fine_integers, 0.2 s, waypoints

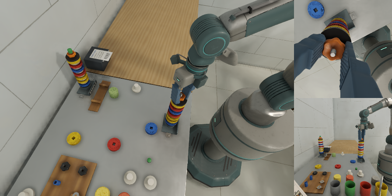R 389 225 241, 0 -1 -100, -54 -84 0, 29. Camera 384 591 714, 21 -51 -83, -90 -44 4
38860,22548,24112,30104,-8832,65,2908

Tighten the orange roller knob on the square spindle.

38434,23091,24090,27055,-15842,40,1966
